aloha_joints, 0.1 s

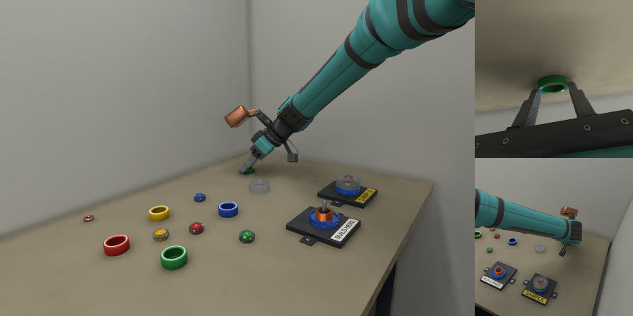R joints 48 13 106 50 44 -83, 668 -495 22, 68 4 -74, -6 100 0, 48. Base. Camera 288 268 300, 46 -84 -28, -88 -46 -4
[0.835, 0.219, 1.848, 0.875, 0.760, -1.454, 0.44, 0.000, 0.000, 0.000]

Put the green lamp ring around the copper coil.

[0.835, 0.203, 1.827, 0.846, 0.784, -1.414, 0.37, 0.000, 0.000, 0.000]
